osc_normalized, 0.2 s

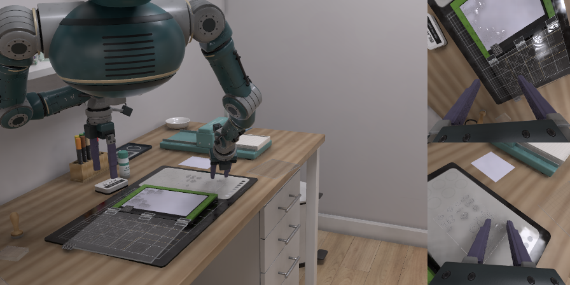R 388 -354 782, 65 -11 -75, -16 -99 0, 33. L 240 25 905, 0 -1 -100, -93 -37 0, 80. Camera -1189 189 1410, 91 -30 -30, -33 -94 -3

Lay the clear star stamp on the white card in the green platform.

[0.008, -0.002, -0.043, 0.000, 0.000, 0.000, 0.18, 0.000, 0.000, 0.000, 0.000, 0.000, 0.000, -1.00]
